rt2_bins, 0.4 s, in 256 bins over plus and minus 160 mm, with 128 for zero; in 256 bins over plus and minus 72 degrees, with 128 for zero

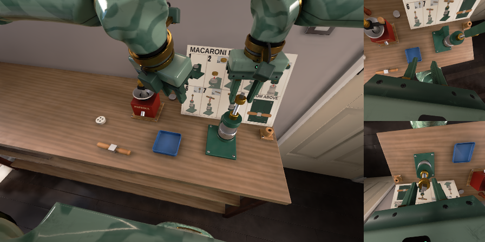R 459 -87 1109, 2 -1 -100, -14 99 -1, 38. L 401 84 1141, 32 -15 -94, -41 -91 0, 35. Base. Camera 136 14 1381, 61 12 -78, 19 -98 0

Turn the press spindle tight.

0 128 128 128 128 128 134 168 128 128 128 128 128 128 175 128 128 128
